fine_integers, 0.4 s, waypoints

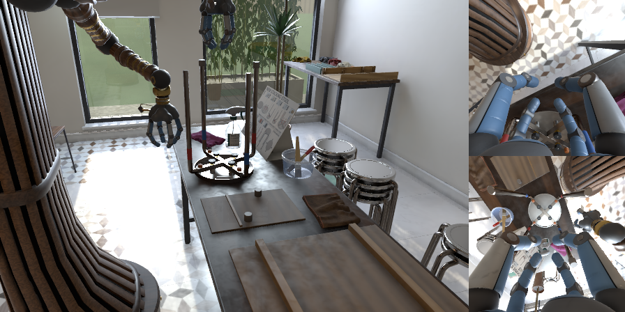R 610 166 539, 0 0 -100, -35 94 0, 38, tips 0 -29 179, 29 0 179, 0 29 178, -30 0 179. L 392 292 109, 0 0 -100, -26 96 0, 51, tips 0 36 179, 36 0 178, 1 -36 179, -36 0 179. Base. Camera 301 -1199 685, 24 88 -40, 96 -26 1
61008,16629,53949,-5588,30858,54,3833,0,-2920,17892,2926,-37,17877,-21,2873,17837,-2992,23,17917,39244,29209,10891,-4173,31113,-33,5147,0,3556,17853,3622,18,17833,53,-3551,17877,-3556,-26,17871,0,0,0

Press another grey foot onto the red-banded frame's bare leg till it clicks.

64686,2620,52487,-5469,30968,-24,3941,0,-3021,17893,2948,-50,17892,-32,2912,17854,-2974,39,17923,39242,29207,10904,-4170,31113,-23,5169,0,3565,17852,3630,18,17829,53,-3556,17849,-3565,-26,17867,-14,3,1
